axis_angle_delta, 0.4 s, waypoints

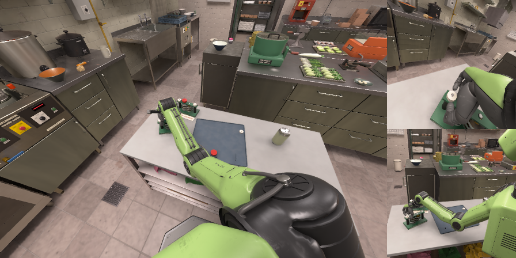R 702 -124 75, 5 21 -98, 97 -23 0, 20, tips 15 23 107, 17 72 108, 7 44 73, -10 41 63. Head -28 49. Camera 119 -37 633, 58 -31 -75, -48 -88 0

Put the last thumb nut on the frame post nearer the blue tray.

position: 0.0 0.1 0.2; rotation: -0.81 -0.39 0.44 0.1; gripper: 2.0; thumb: 0.0 0.0 0.0; index: 0.0 0.1 0.0; middle: 0.0 0.0 0.1; ring: 0.0 -0.1 0.3
